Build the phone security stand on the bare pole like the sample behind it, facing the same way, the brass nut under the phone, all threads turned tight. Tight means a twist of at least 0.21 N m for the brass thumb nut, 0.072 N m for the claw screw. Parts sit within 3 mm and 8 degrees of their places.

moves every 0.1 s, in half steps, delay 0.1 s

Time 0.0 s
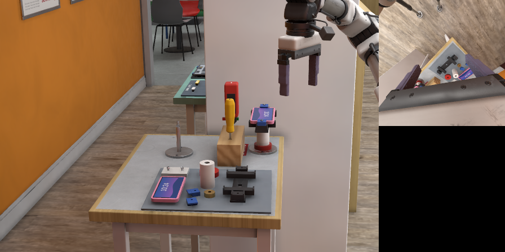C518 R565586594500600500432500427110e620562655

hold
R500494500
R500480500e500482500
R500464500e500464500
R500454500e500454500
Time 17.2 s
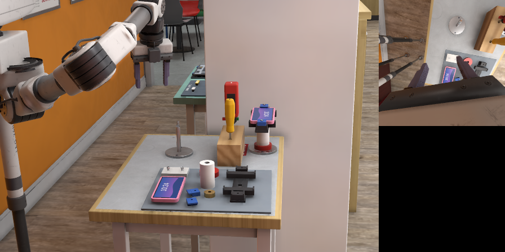C518 R473600665496598519598501519069e445563572

R561562492515600495500e483522474
R562562489516600493500e478504479
R563562481514602491500e487510485
R561560474511602488500e495508493
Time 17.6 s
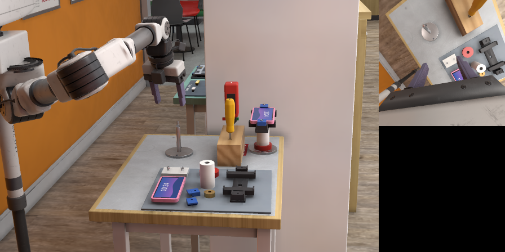C518 R487614664518595525581500442069e441566567

R560560470509602486500e508512502
R559560463507602485500e520512512
R555558461505600485500e530502525
R554558458501596484500e537492538
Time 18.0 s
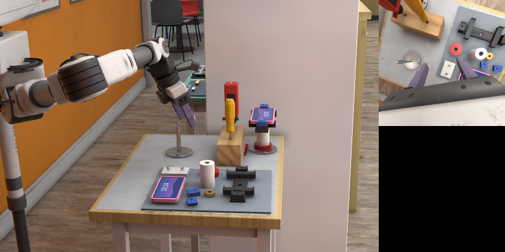C518 R499627657540591509522500403069e444569569

R549560459499584485500
R545560462499570487500
R532554472498550491500
R520542484497530495500
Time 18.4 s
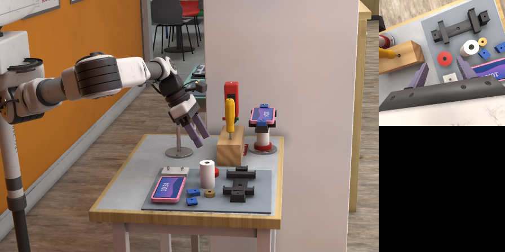C518 R509640649546587484467500406069e452570576

R508524493498514498500
hold
R500500500
hold
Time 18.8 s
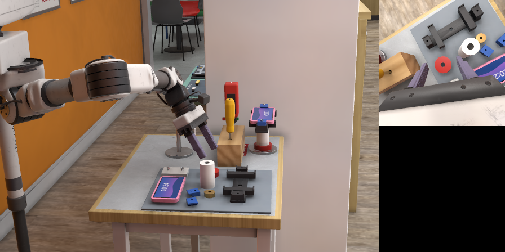C518 R510644648546587479458500409069e454572578

R500500500
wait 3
R502522502
R501544506
R501560504
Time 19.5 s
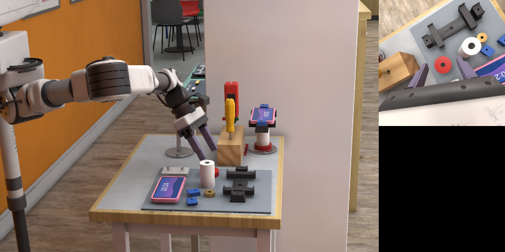C518 R510648648546587479458500409069e455574578

R502560502
R500552500
R498540500
R500520500
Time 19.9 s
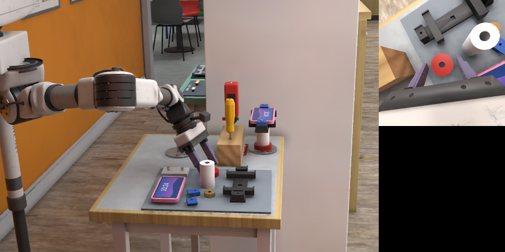C518 R510659649546587479458500409069e458580579

R500506500
R500500500
hold
R500500500500500500460
R500500500500500500460
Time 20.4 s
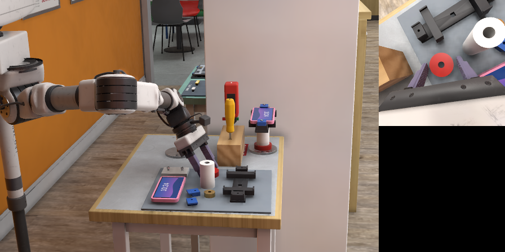C518 R510660649546587479458500409069e458580579

R500500500500500500460
R500500500500500500460
R500500500500500500490
R500500500500500500490
R500496500500500500490
R497476503
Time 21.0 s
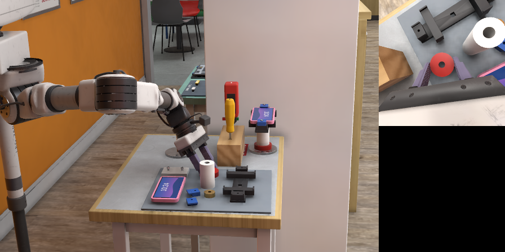C518 R510660649546587479458500409055e458580579

R492452510500494500500
R472436537500472500500
R451430565500450500500
R435434586500430502500
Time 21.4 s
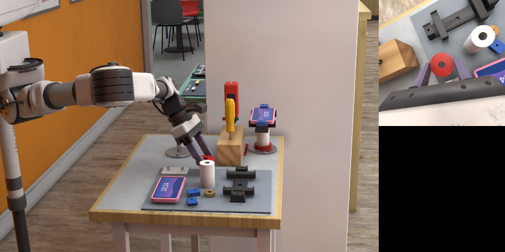C518 R505648656549586488476500403055e455574578

R426440597500420502500
R422444600500414500500
R420446600500414500500e492480498
R426450591500412500500
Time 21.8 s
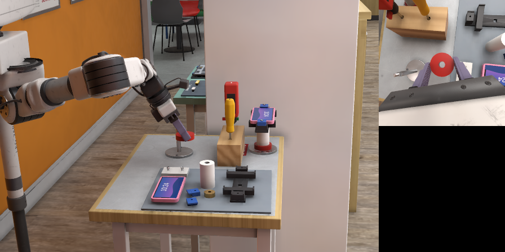C518 R490636676547587516533499406055e453568578

R434460580500416502500
R451476559502430502500
R467488540502450502500
R484496519502474500500
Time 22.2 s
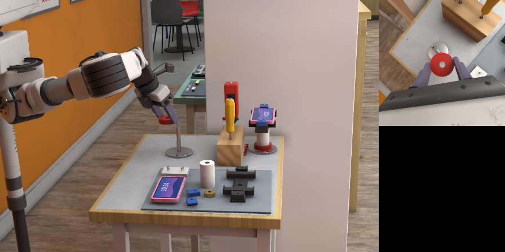C518 R480630688535587536572500431055e453569578

R494500507
R500500502500498500500
R500500500
R500500500
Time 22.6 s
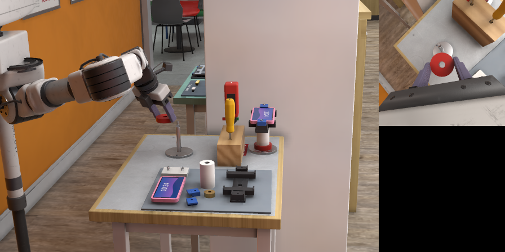C518 R478630689532587538577500436055e454571577

hold
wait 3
R515504517
R529508537
R539510549
